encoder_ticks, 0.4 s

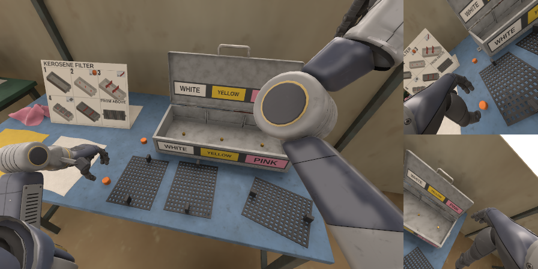R joints -23 109 38 66 -58 -115 -31, 550 -219 489, 0 0 -100, 100 0 0, 96, tips 15 -12 123, 21 106 124, 4 106 125, -13 107 122, -28 104 102. L joints 96 37 -61 109 49 -87 -14, 398 425 93, 0 0 -100, -100 0 0, 50, tips 15 -14 124, 24 -79 125, 7 -79 125, -10 -41 66, -22 -39 60. Torso joints 552. Base. Head 10 45. Camera 113 15 616, 69 12 -71, 17 -99 0
1783,3284,2483,2804,1388,735,1697,96,15,-12,123,21,106,124,4,106,125,-13,107,122,-28,104,102,3139,2467,1351,3294,2603,1060,1885,50,15,-14,124,24,-79,125,7,-79,125,-10,-41,66,-22,-39,60,552,0,0,2048,2161,2561

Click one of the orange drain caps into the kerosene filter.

1783,3286,2483,2802,1388,735,1698,96,15,-12,123,21,106,124,4,106,125,-13,107,122,-28,104,102,3112,2392,1403,3272,2548,1055,1815,50,15,-14,124,24,-79,125,7,-79,125,-10,-40,66,-21,-39,60,551,0,0,2048,2161,2561
